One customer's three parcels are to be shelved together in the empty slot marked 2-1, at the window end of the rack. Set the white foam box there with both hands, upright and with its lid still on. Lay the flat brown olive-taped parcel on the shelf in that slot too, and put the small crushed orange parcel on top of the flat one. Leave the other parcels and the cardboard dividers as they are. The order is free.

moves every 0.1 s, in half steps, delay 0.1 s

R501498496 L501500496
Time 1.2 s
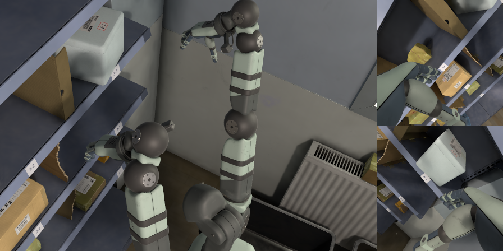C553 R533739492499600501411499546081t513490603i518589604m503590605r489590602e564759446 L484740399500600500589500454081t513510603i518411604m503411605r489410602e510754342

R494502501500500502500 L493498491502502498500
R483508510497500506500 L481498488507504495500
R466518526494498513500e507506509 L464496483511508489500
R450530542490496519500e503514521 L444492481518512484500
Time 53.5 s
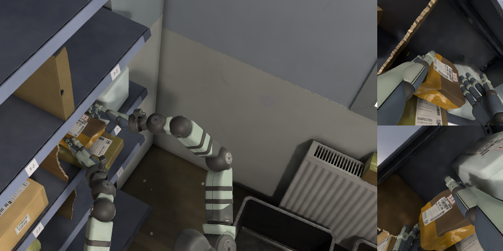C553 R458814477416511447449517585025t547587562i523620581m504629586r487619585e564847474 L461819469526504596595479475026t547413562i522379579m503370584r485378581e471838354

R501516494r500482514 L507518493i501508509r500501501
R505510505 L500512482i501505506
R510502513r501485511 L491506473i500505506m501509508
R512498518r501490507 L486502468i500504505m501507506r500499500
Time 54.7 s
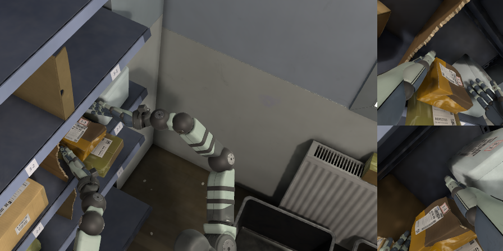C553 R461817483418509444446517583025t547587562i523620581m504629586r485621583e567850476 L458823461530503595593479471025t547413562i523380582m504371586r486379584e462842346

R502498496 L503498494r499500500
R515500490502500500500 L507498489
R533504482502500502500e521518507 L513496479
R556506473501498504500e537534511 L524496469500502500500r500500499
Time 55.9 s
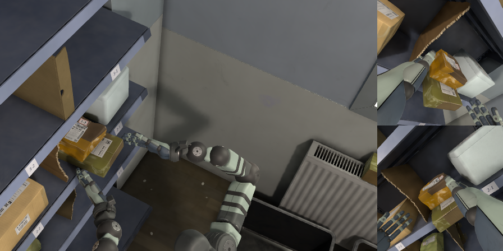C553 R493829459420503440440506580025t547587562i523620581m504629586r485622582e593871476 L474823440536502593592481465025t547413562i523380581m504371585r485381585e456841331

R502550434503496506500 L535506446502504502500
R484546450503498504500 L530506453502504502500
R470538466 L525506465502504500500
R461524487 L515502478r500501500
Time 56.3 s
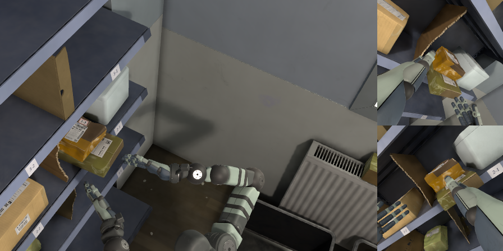C553 R493839447422501438438502578025t547587562i523620581m504629586r485622582e599878474 L481825429539501592591483462025t547413562i523380581m504371585r485381585e455841324

R459512507 L508500487500502500500r500498497
R460504517498500498500
R459498521
R459494523499500496500 L500498498
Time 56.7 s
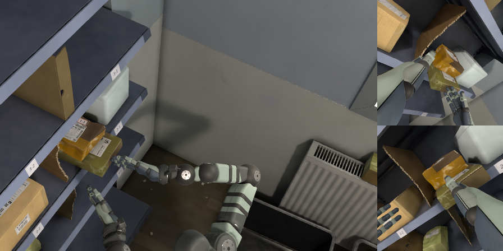C553 R484842449422502438438503578024t547587562i523620581m504628586r485622582e594875476 L483825427540501592590483461025t547413562i523380581m504371585r486382586e454841322

R459494523499500496500
R459496521499500496500
R459496521499500496500m500501498
R459494521499500496500
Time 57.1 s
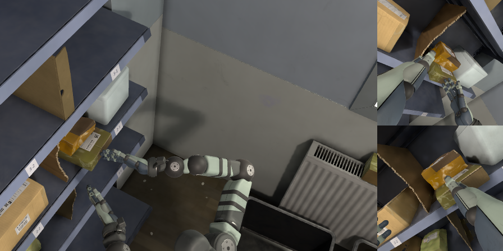C553 R474841454422504438438506578024t547587562i523620581m504628587r485622582e588870478 L482825427540501592590483461025t547413562i523380581m504371585r486381586e454841322

R461496521
R467496518498500498500m500501499
R476496511m500502499
R500496502
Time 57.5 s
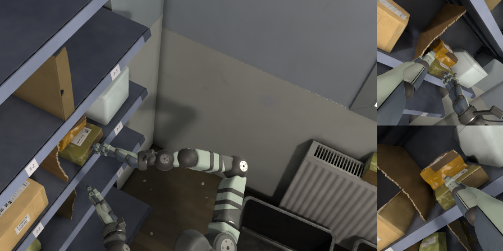C553 R467841459422505438438509578024t547587562i523620581m503628586r485622582e582867479 L482825427540501592590483461025t547413562i523380581m504371585r486381585e454841322

R527496495m501501499
R560494485503500504500
R583492478503500506500
R592492477503498506500
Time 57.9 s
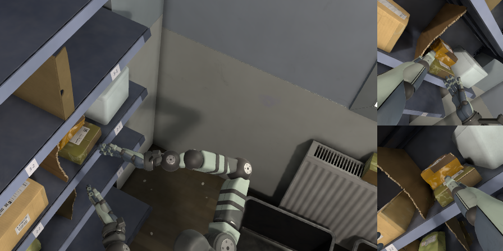C553 R475840458422504438438507579025t547587562i523620581m504629585r485622582e586869479 L482825427540501592590482461025t547413562i523380581m504371585r486381585e454841322

R587494479503498504500
R567496482501500504500m500499501
R542496487
R519498492
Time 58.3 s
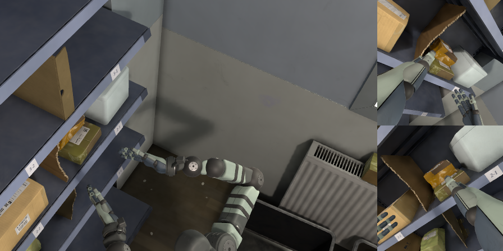C553 R491839454421501438438503579025t547587562i523620581m504629586r485622582e598878475 L483825427540501592590483461025t547413562i523380581m504371585r486381585e454841322

R507498495
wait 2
Lr500501500
Lr500498497
hold
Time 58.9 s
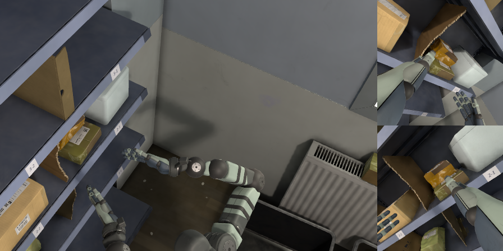C553 R493839454422501438438503578024t547587562i523620581m504628586r485622582e599879474 L482825427540501592590482461025t547413562i523380581m504371585r486381585e454841322

hold
L502500496
hold
hold
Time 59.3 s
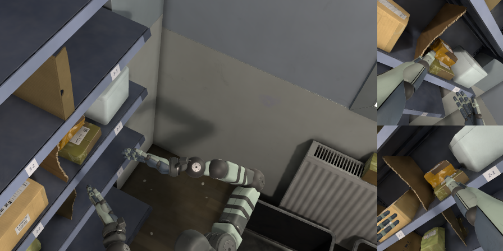C553 R493839454422502438438503578024t547587562i523620581m504628586r485622582e599879474 L483825427540501592590483461025t547413562i523380581m504371585r486381586e454841322

hold
hold
hold
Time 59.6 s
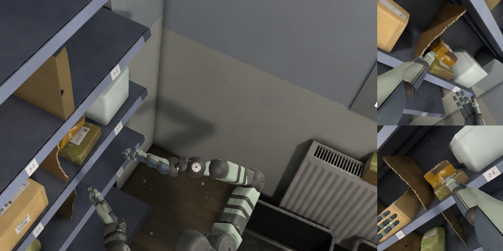C553 R493839454422502438438503578024t547587562i523620581m504628586r485622582e599879474 L483825427540501592590483461025t547413562i523380581m504371585r486381585e454841322

hold
hold
hold
hold
hold
hold
hold
hold
hold
hold
hold
hold
hold
Lr500501500
Lr499498497
hold
hold
hold
Lr500497496
hold
hold
hold
hold
hold
hold
hold
hold
hold
hold
hold
Lr500501500
Lr500498497
hold
hold
hold
hold
hold
hold
hold
hold
hold
hold
hold
hold
hold
hold
hold
hold
hold
hold
hold
hold
hold
Lr500501500
Lr500498497
hold
hold
hold
hold
hold
hold
hold
hold
hold
hold
hold
hold
hold
hold
hold
hold
hold
hold
hold
hold
hold
Lr500501500
Lr500498497
hold
hold
hold
hold
hold
hold
hold
hold
hold
hold
hold
hold
hold
hold
hold
hold
hold
hold
hold
hold
hold
Lr500501500
Lr499498497
hold
hold
hold
Lr500497496
hold
hold
hold
hold
hold
hold
hold
hold
hold
hold
hold
Lr500501500
Lr500498497
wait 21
Lr500501500
Lr500498497
done
